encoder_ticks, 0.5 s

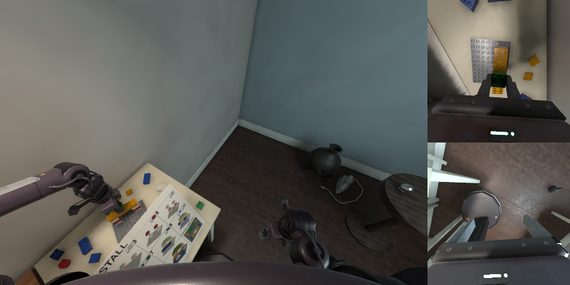R joints -42 -7 8 130 -5 -88 -6, 242 -250 116, 0 0 -100, 0 -100 0, 110. L joints 53 78 -86 99 -59 -12 54, 365 422 116, 0 0 -100, 79 61 0, 30. Torso joints 944. Base. Camera 132 1 804, 66 -1 -75, -2 -100 0
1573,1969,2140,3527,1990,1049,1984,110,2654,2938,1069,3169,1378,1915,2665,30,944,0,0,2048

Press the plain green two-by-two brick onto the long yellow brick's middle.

1574,1969,2140,3526,1990,1049,1984,110,2647,2930,1065,3158,1391,1912,2660,20,944,0,0,2048
